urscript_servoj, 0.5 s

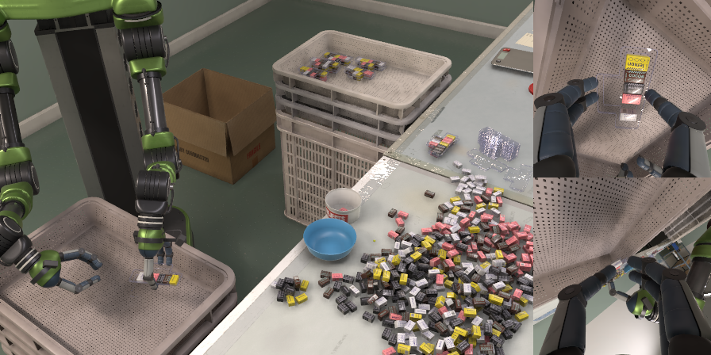R joints -9 40 70 34 -77 -133, 694 53 822, -21 84 -50, -88 6 47, 16, tips 0 -17 146, 12 16 147, -12 16 147. L joints 1 35 88 13 -85 164, 705 212 800, 0 0 -100, 95 -32 0, 64, tips 0 41 145, 12 -40 146, -12 -40 147. Torso joints 409. Camera 1771 403 1880, -79 7 -61, 14 99 -6
servoj([-0.1500, 0.6942, 1.2297, 0.5877, -1.3439, -2.3146]) # right
rq_move(222) # right
set_thumb([0.000, -0.017, 0.146]) # right
set_index([0.012, 0.016, 0.147]) # right
set_middle([-0.012, 0.016, 0.147]) # right
servoj([0.0247, 0.6172, 1.5419, 0.2225, -1.4856, 2.8551]) # left
rq_move(125) # left
set_thumb([0.000, 0.041, 0.145]) # left
set_index([0.012, -0.040, 0.146]) # left
set_middle([-0.012, -0.040, 0.147]) # left
set_torso([0.409])

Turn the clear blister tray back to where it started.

servoj([-0.1500, 0.6938, 1.2306, 0.5874, -1.3443, -2.3143]) # right
rq_move(223) # right
set_index([0.012, 0.016, 0.146]) # right
set_middle([-0.012, 0.016, 0.146]) # right
servoj([0.2096, 0.6934, 1.4829, 0.2363, -1.5056, 2.8470]) # left
rq_move(156) # left
set_thumb([0.000, 0.035, 0.145]) # left
set_index([0.012, -0.036, 0.146]) # left
set_middle([-0.012, -0.034, 0.146]) # left
